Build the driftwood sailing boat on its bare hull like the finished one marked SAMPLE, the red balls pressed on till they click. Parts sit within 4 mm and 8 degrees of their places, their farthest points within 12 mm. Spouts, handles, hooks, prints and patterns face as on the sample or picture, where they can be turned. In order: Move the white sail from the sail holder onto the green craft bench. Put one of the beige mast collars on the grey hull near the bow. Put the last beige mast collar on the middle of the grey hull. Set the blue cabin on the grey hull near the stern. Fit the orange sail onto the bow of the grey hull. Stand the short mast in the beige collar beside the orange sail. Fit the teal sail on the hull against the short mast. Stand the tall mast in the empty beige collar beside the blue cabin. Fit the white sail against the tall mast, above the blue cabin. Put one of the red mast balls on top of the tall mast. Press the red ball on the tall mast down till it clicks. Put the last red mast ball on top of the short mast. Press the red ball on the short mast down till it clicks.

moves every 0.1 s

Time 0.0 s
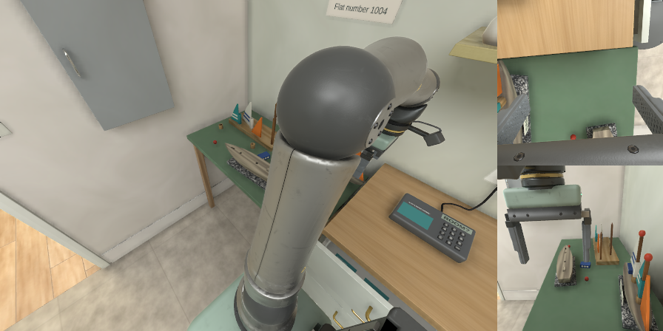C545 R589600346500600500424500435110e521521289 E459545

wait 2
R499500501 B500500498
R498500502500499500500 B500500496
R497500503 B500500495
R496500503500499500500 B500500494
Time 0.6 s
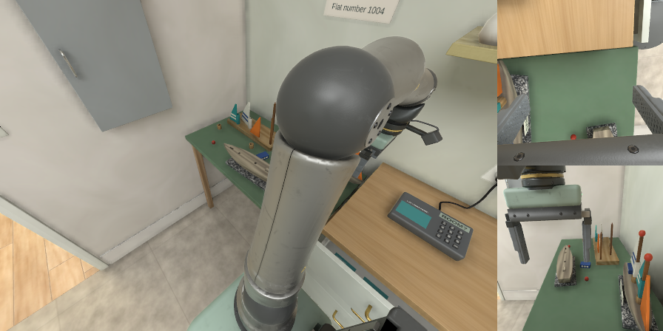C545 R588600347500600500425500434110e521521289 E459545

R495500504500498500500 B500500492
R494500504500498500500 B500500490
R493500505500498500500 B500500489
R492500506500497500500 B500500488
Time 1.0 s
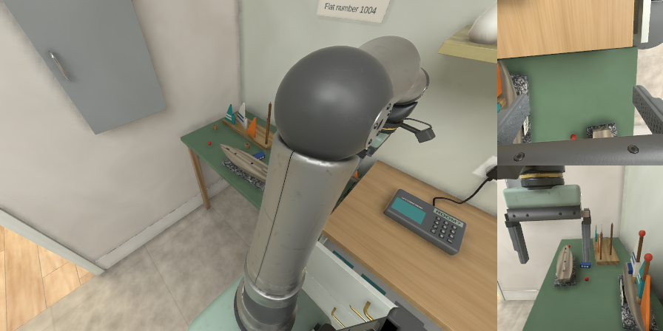C545 R585599349500600500427500432110e521521289 E459545

R492500507500497500500 B500500486
R491500507500497500500 B500500485
R490500507500497500500 B500500484
R489500508500496500500 B500500483
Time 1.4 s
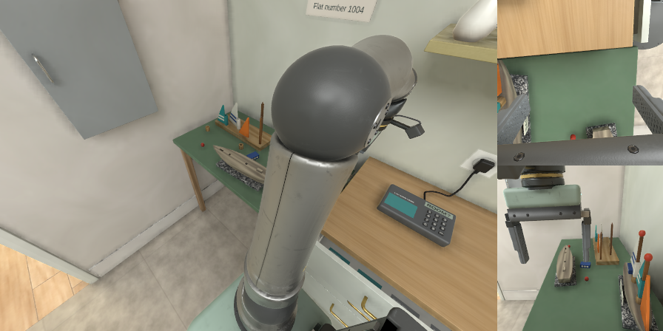C545 R582600352500600500430500429110e520521288 E459545

R488500508500496500500 B500500481
R487500508500496500500 B500500480
R486500508500496500500 B500500480
R486500509500496500500 B500500479
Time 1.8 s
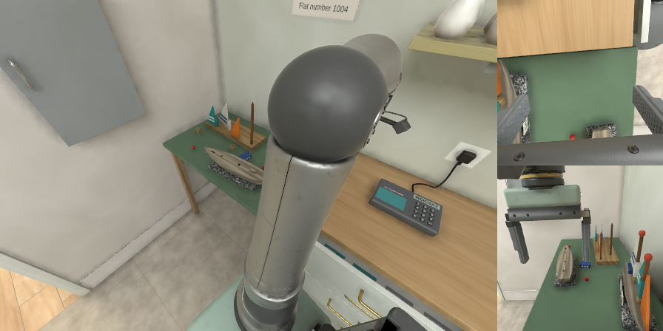C545 R575600356500600500435500424110e519521288 E459545

R486500509500495500500 B500500478
R485500508500495500500 B500500478
R484500508500496500500 B500500477
R484500508500496500500 B500500476
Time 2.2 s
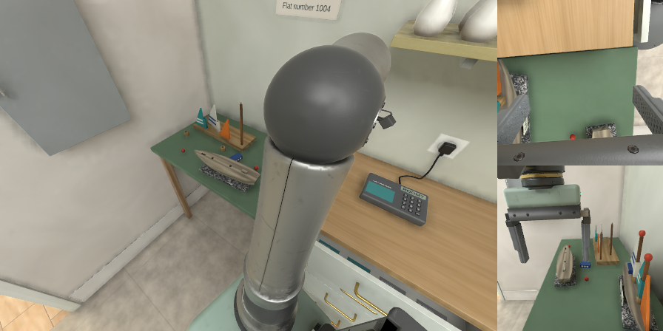C545 R568599360500600500441500420110e518521287 E459545

R484500508500495500500 B500500476
R484500508500495500500 B500500477
R484500508500495501500 B500500477
R483500507500495501500 B500500476
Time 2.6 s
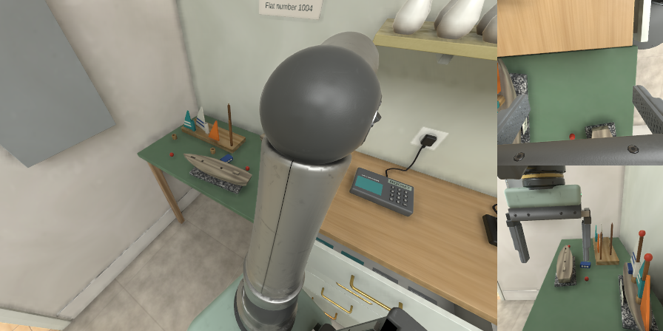C545 R562600363500600500446500416110e517521287 E459545

R483500506500495500500 B500500476
R484500506500495500500 B500500477
R484500507500495500500 B500500477
R484500506500496500500 B500500477
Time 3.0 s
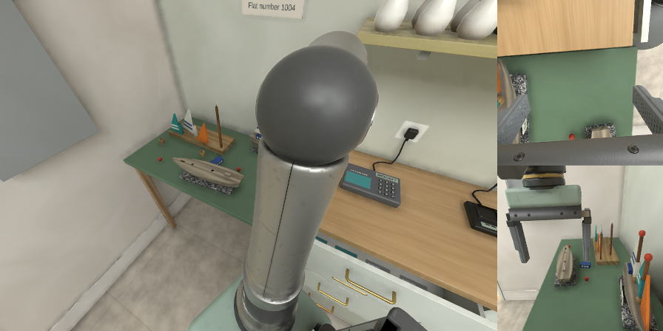C545 R555600366500600500453500412110e516521286 E459545

R484500505500496500500 B500500478
R484500504500495500500 B500500479
R485500504500496500500 B500500480
R486500504500496500500 B500500481
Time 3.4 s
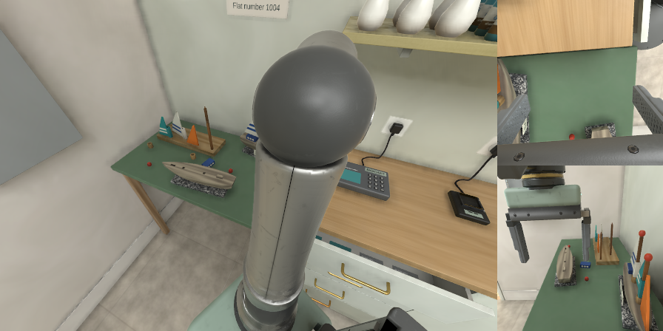C545 R547600368500600500460500409110e515520286 E459545

R486500504500496500500 B500500482
R487500503500497500500 B500500483
R488500502500497500500 B500500483
R489500502500497500500 B500500485
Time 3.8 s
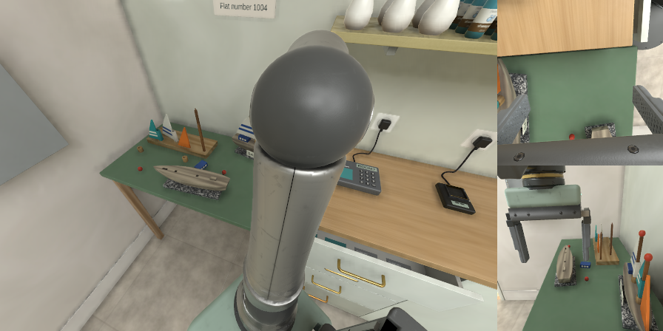C545 R541599369500600500465500406110e515520285 E459545

R490500502500497500500 B500500486
R491500502500497500500 B500500488
R492500501 B500500489
R493500501500498500500 B500500491
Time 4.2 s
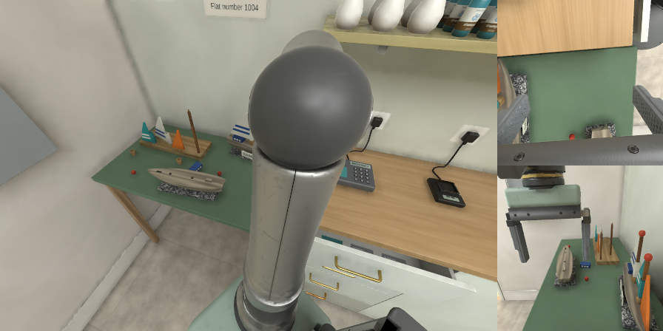C545 R537599370500600500468500405110e514520285 E459545

R494500501 B500500492
R495500501500499500500 B500500493
R497500501 B500500495
R498500500 B500500497
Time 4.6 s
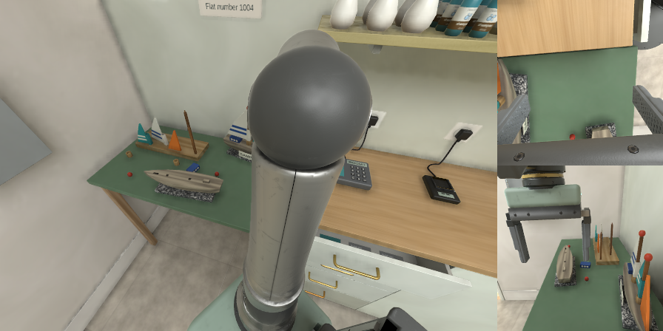C545 R535599370500600500469500405110e514520285 E459545

R499500500500499500500
hold
hold
E503499
E521496
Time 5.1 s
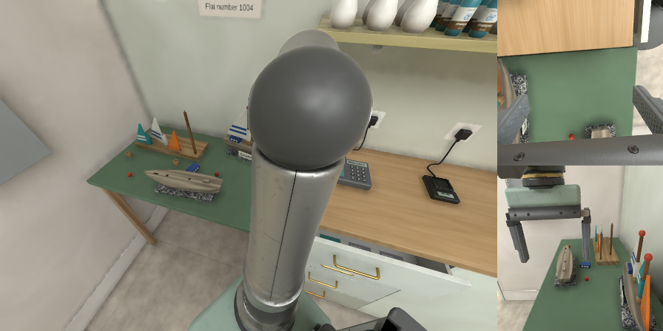C545 R536599370500600500470500405110e514520285 E459545

E549492
E573488
E580486
E563489
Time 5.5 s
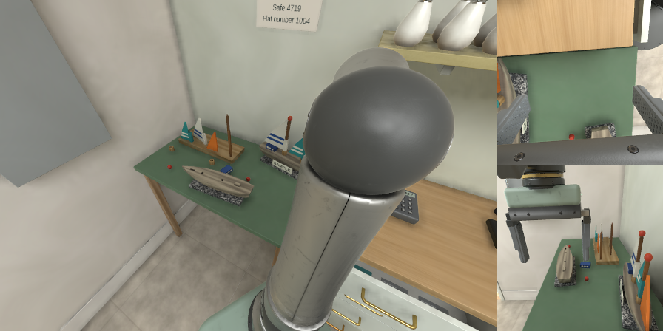C543 R571600356500600500447500415110e529521279 E474543

hold
hold
hold
hold
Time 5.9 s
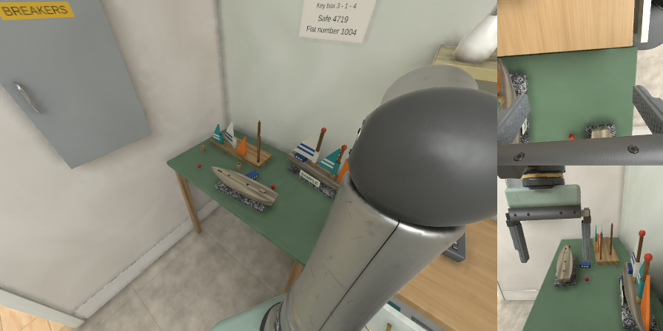C542 R587601346500600500436500423110e535522275 E481541

hold
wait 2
R495499503
R489499508501501501500
R480500515501503502500
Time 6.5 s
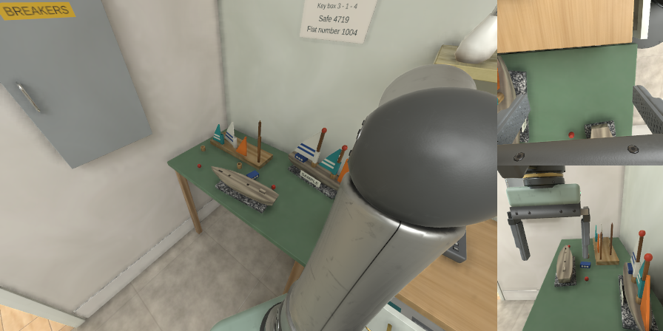C542 R585601348500600500436500423110e535522275 E481541

R472502521502504502500
R464505526503505503500
R459506529504507504500
R458506531504508505500
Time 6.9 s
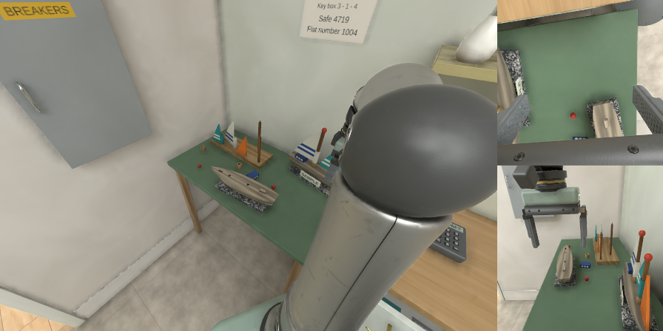C542 R570603359496600505430500429110e534522278 E481541

R458505532505508505500
R458506532506509505500
R458507532506509505500
R458507531506509504500
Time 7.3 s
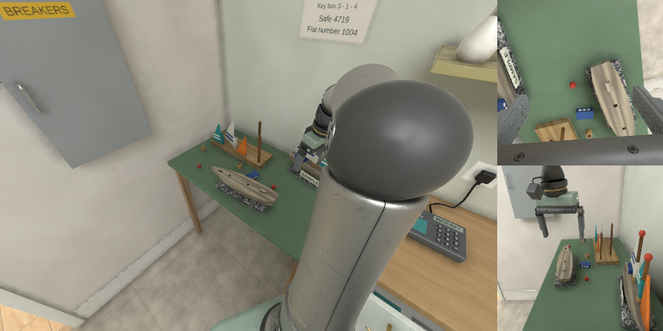C542 R551605374489599513421500439110e532523282 E481541

R459506532506509504500
R458506532506509504500
R459507532506508504500
R460508530506507503500
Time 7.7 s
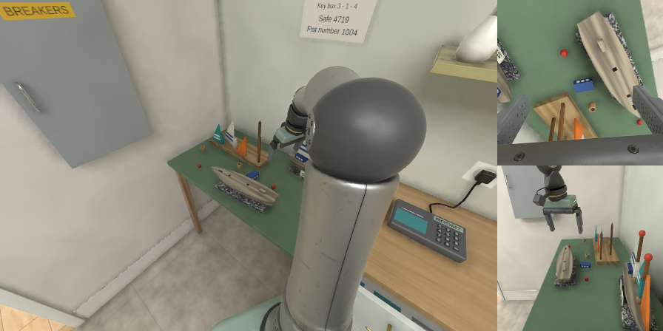C542 R532608388486596524413500450110e529524289 E481541

R463507528505506503500
R469506523504505502500
R477506518503503501500
R484505512502502501500
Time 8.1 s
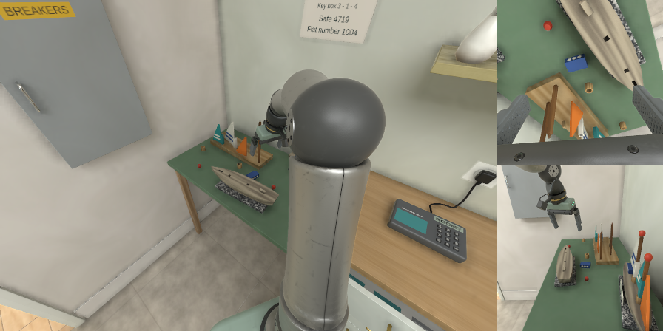C542 R518611399486594530410500457110e525526295 E481541

R491504507
R496502503
hold
hold
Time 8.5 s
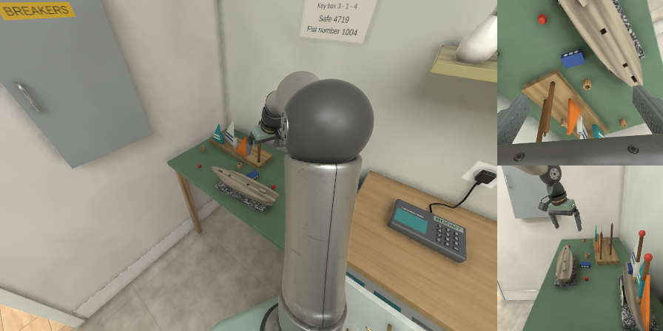C542 R516613401486594531409500458110e524527297 E481541

hold
R498501505500506503460
R494502512501512506460
R489504522501520510460
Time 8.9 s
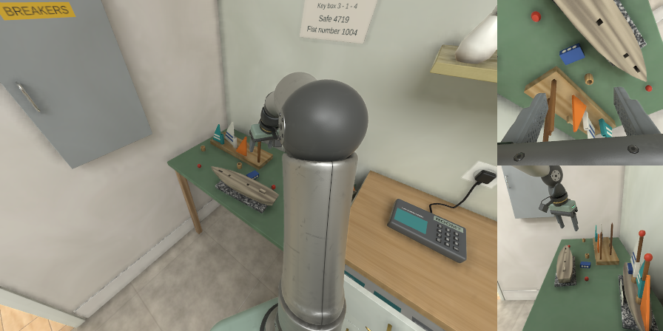C542 R514613403484593533406496467070e524528299 E481541

R486505530501528515470
R484506533501532518500
R483506534500532519500
R483505534500531520500
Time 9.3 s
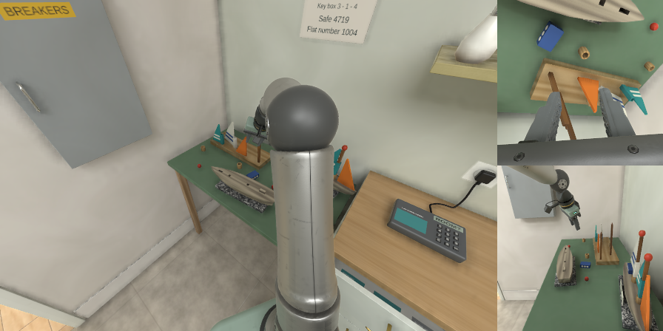C541 R507615417478588542405471512040e520532308 E481541

R484505534500531521500
R484504533499530522500
R483505534498529523500
R484505535498529523500
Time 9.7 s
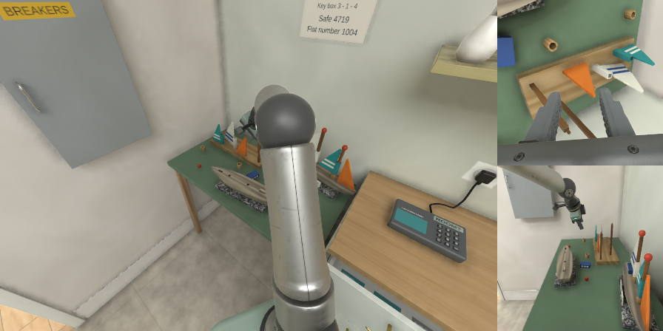C542 R499618434471580553441442555040e517538317 E481541

R484504534497528524500
R484504534497527525500
R485505535497527526500
R485505535497526526500
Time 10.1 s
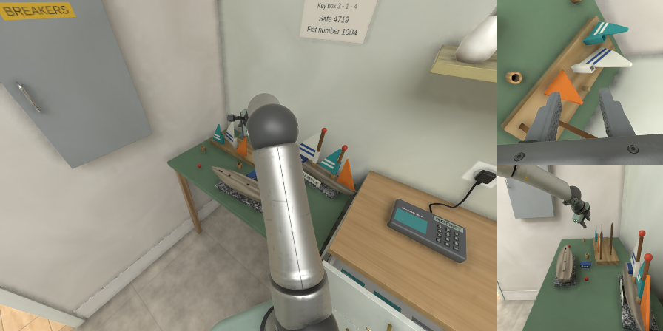C542 R492620450466571562494432573040e513547327 E481541

R486504536496525527500
R486504537496524528500
R486505537496524528500
R487505538496523529500
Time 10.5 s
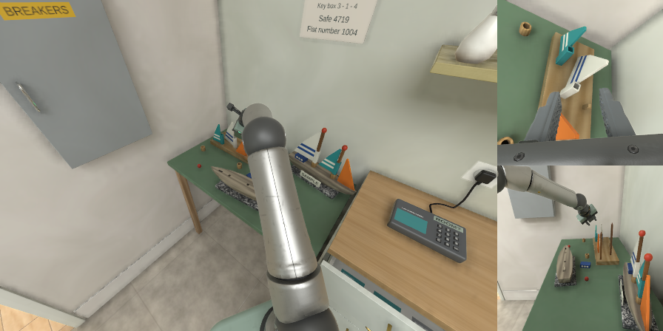C542 R487622464464561570542444571040e511558337 E481541

R488505539497522530500
R490507541497522530500
R491507541497521529500
R492506538498518526500
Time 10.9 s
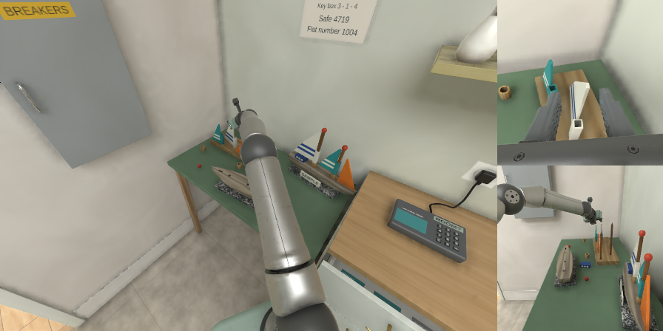C542 R481626484464548580585481549040e509576348 E481541

R495505532499515522500
R497504523500510515500
R498502514501506509500
R499500506
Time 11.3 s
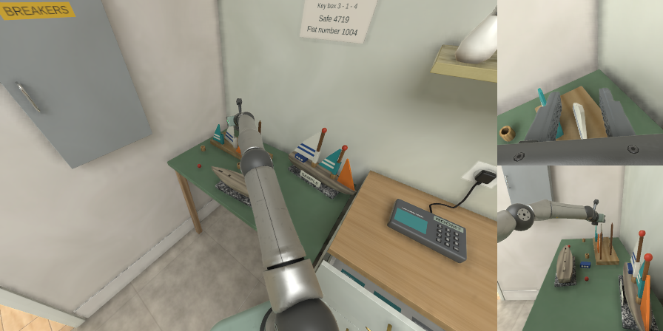C542 R480627493466541585593499537040e508592353 E481541

hold
R500499500500500500500
hold
R500500500
hold
R500501500
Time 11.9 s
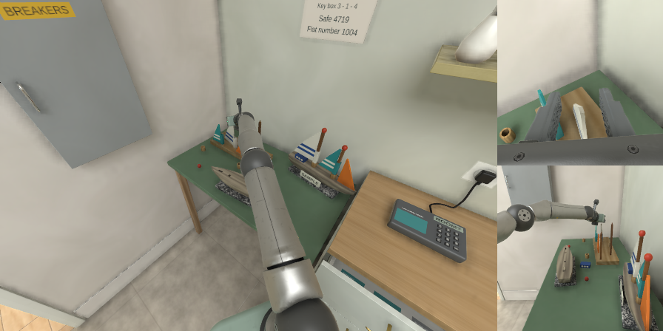C542 R480627493466541585593500537040e508593354 E481541

R499506502
R498512504
R498519505
R498521504
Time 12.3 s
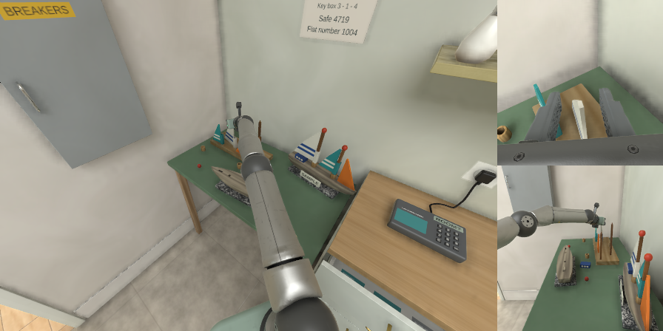C542 R479633495466541585593500537040e509599355 E481541

R498518502
R499511501
R500505500
hold
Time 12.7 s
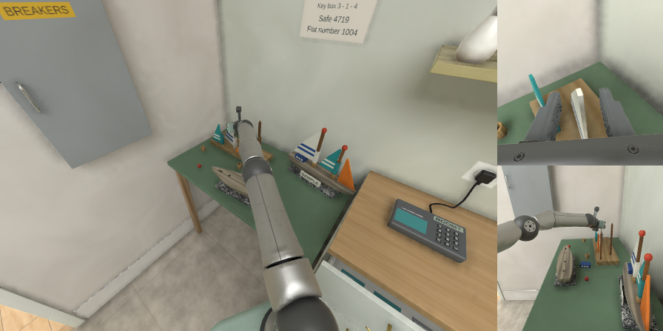C542 R479638495466541585593500537040e509603356 E481541

hold
hold
R500500500500500500460
hold
hold
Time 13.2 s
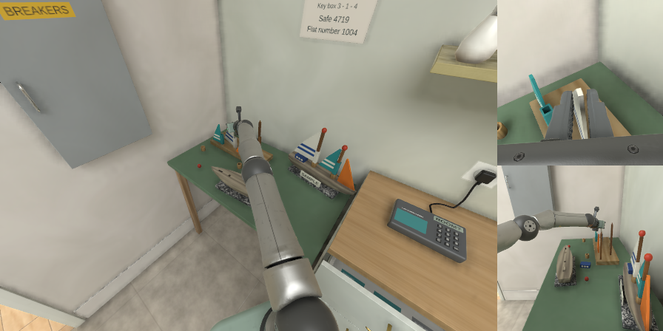C542 R479638495466541585593500537004e509603356 E481541

hold
hold
hold
R500495500
R501488498
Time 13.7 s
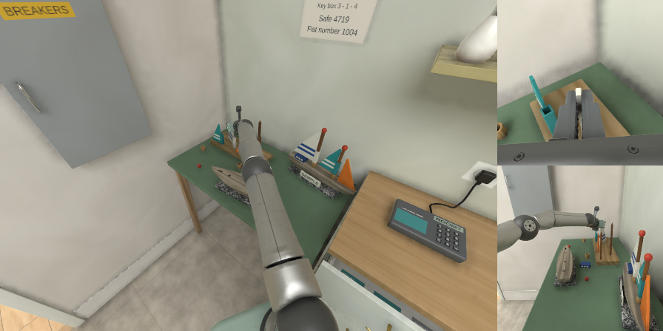C542 R479636495466541585593500537004e509603356 E481541

R501476496
R501465494
R501457492
R502452490
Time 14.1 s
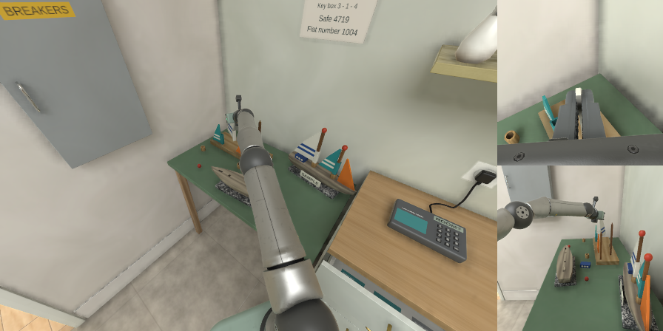C542 R479620492466541585593500537004e508590353 E481541

R502451488500499500500
R500452486
R493460482500498500500e491467483
R485469477500497500500
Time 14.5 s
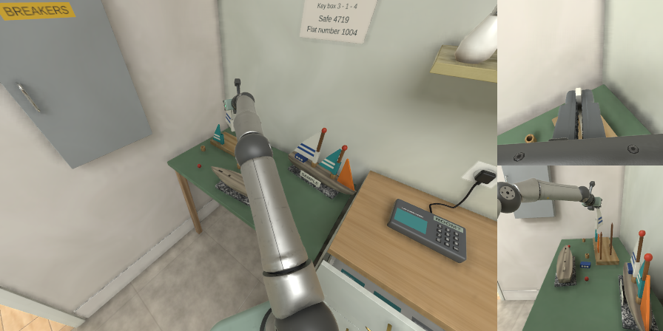C542 R478601484464541584592500539004e506575346 E481541

R477480473500496500500
R470489470500496500500
R468502475500496500500
R471514485500496500500
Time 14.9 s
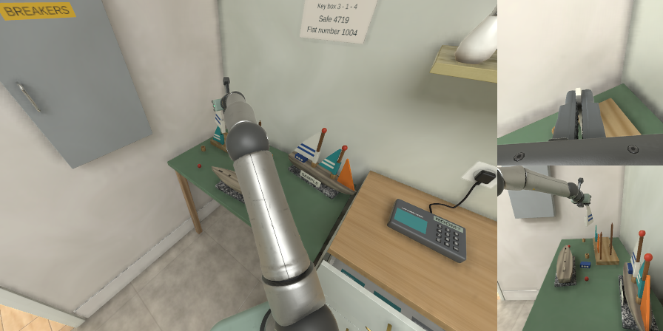C541 R465598473459540582589500545004e502562337 E481541

R478527499
R483536508500499500500
R488542514
R493544517
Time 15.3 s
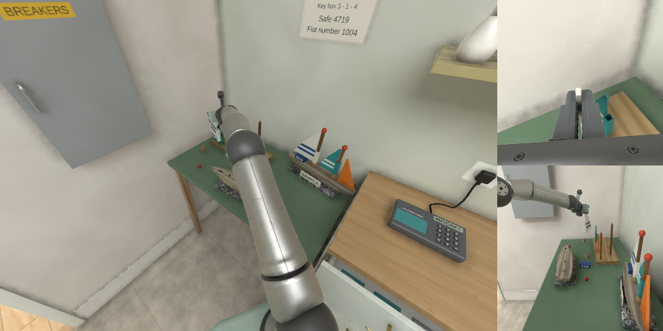C542 R458615477458541581589500546004e500570342 E481541

R495543515500501500500
R497538512500502500500
R499529508
R500522506500501500500
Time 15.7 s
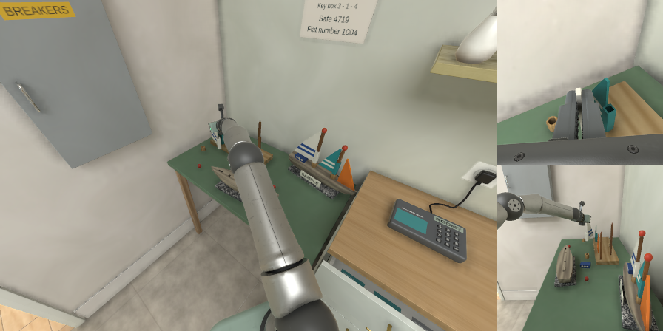C542 R457629481459541582590500545004e500583348 E481541

R500514503500501500500
R499509502
R500504501
hold
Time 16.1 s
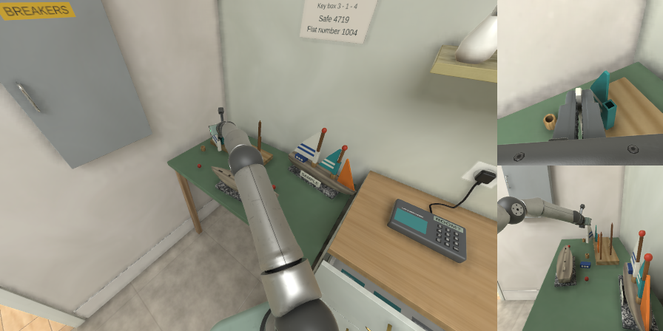C542 R457634483460541582590500544004e500586349 E481541

hold
hold
R502500502500501500500
R503500504500502500500
R503500505500502500500
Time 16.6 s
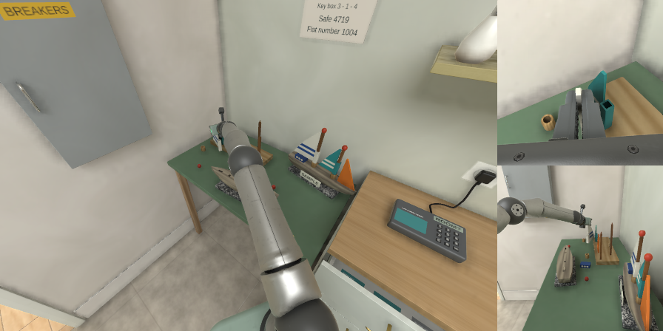C542 R457634483461541582590500543004e500587350 E481541

R503499505501502500500
R504500505501502500500
R505500506500502500500
R503500505500502500500
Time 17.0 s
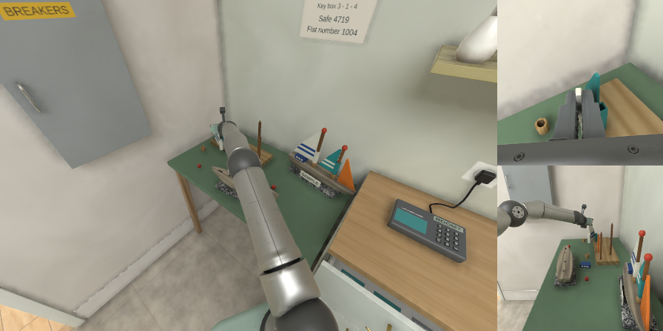C542 R459634485463541584592500540004e499590350 E481541

R502500503
hold
R502499502501501500500
hold
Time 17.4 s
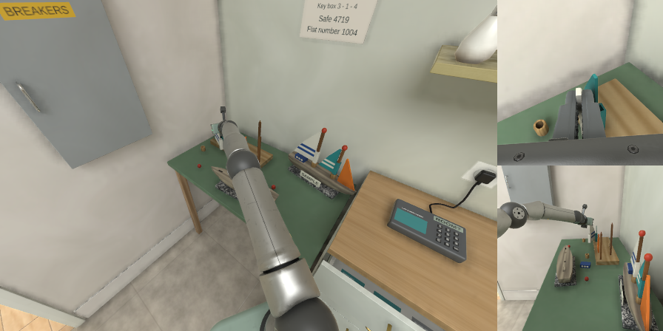C542 R460634486464541584592501539004e499591350 E481541

hold
R496500500501495499500
R491502497501488499500
R487506493500481500500
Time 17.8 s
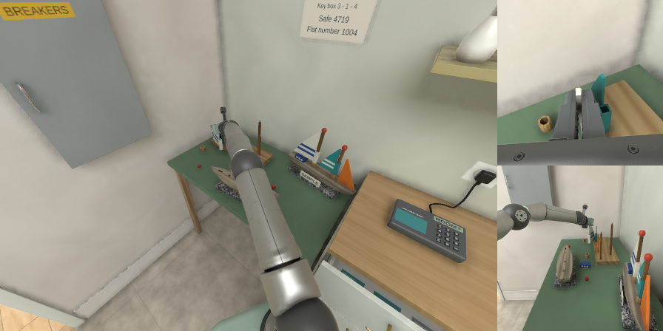C542 R457635485454541579587500550004e501593352 E481541

R486507490500478501500
R490513490500481501500
R494518491500486500500
R496516493500490500500
